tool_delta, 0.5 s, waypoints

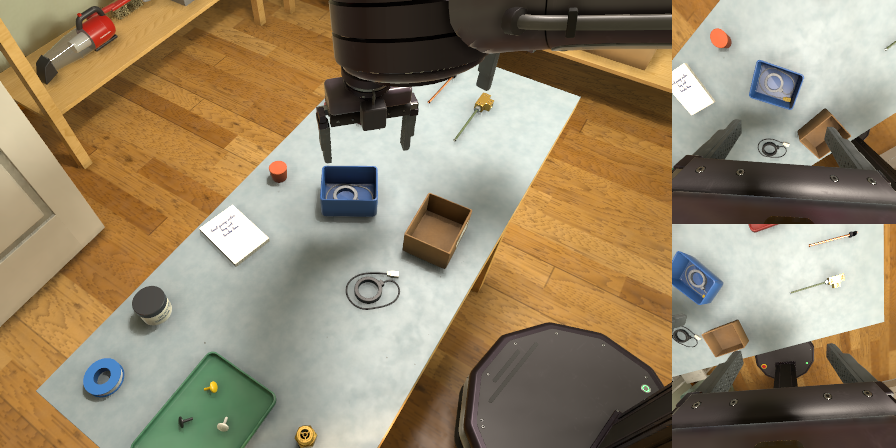R 244 488 636, 0 100 0, 70 0 71, 110. L 28 558 534, 0 100 0, 98 0 19, 110. Camera 732, -3 82 57, 100 3 0

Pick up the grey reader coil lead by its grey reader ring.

R500500499 L522494540500500500455
